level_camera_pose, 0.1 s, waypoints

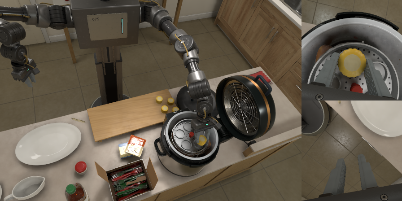R -514 894 678, 0 100 0, -23 0 -97, 22. L 354 971 446, 15 90 -41, -94 0 -34, 44. Base. Camera 1245, 8 82 56, 100 -10 0
R372723420500600500477500403022 L588743362515590459406500466044 B500500500

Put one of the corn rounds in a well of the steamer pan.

L588747362515590459406500465041
